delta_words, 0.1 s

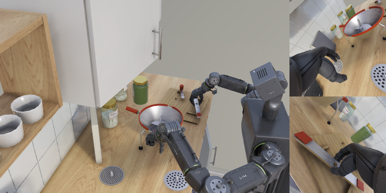R 320 1212 1645, 0 100 0, -100 0 -1, 21, tips 13 18 105, 20 52 106, 6 51 106, -8 33 52, -17 33 46. L 49 1027 1063, -1 100 0, 62 0 -78, 50, tips 13 -8 105, 20 -70 105, 5 -71 105, -9 -34 56, -18 -33 50. Base. Camera 1268, 0 58 82, 100 0 0

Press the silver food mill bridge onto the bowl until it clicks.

R right 1 up 22 tipaway 0 close 15t501512497i499494498m499494498r500500498l500500498 L right 0 close 1t500500500i500500500m500500500r500500500l500500500 B500500500
